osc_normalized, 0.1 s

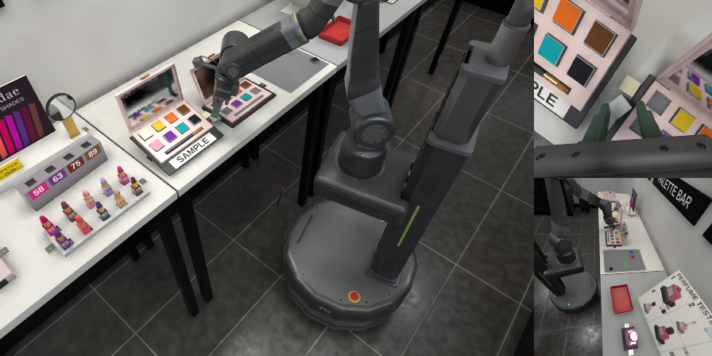R 512 137 907, 30 12 -95, 45 -89 3, 37. Camera -49 921 1708, 28 -58 -77, -89 -45 1

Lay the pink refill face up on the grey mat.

[0.000, 0.007, -0.007, 0.019, -0.042, 0.096, 0.34]
